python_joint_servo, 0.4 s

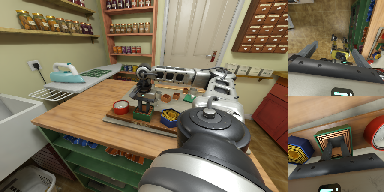R joints 79 100 -73 122 -86 95 -79, 293 -428 66, 0 -2 -100, 98 21 0, 27. L joints 167 11 -147 58 -18 115 -156, 366 169 456, 0 0 -100, 0 -100 0, 110. Torso joints 462. Base. Head -59 30. Camera 86 -78 386, 44 -75 -49, -86 -51 0
right.servo_j([1.378, 1.738, -1.274, 2.132, -1.502, 1.650, -1.382])
right.gripper.move(0.027)
left.servo_j([2.915, 0.184, -2.559, 1.015, -0.305, 2.012, -2.726])
left.gripper.move(0.110)
torso.move(0.462)
base.move(0.000, 0.000, 0.000)
head.move(-1.034, 0.517)

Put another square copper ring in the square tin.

right.servo_j([1.420, 1.734, -1.182, 2.091, -1.444, 1.771, -1.397])
left.servo_j([2.915, 0.183, -2.559, 1.015, -0.305, 2.012, -2.725])
head.move(-1.033, 0.517)
